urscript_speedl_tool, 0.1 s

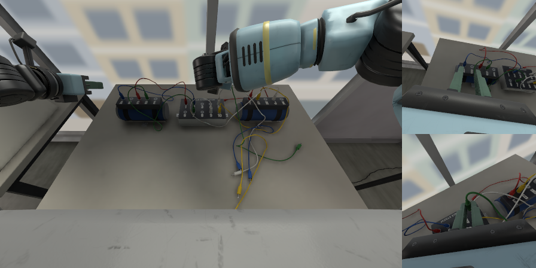R 73 309 473, 27 61 75, 95 -1 -33, 12. L -345 257 380, 8 58 81, 100 0 -9, 25. Base. Head 0 54. Camera 1303, 0 81 59, 100 0 0

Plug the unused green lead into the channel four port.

speedl(in_tool([-0.164, -0.078, 0.140, 0.75, 0.47, -0.52]), a=5) # right
rq_move(255) # right
speedl(in_tool([0.000, 0.000, 0.000, 0.00, 0.00, 0.00]), a=5) # left
rq_move(196) # left
set_base([0.000, 0.000, 0.00])
set_head([0.00, 0.00])
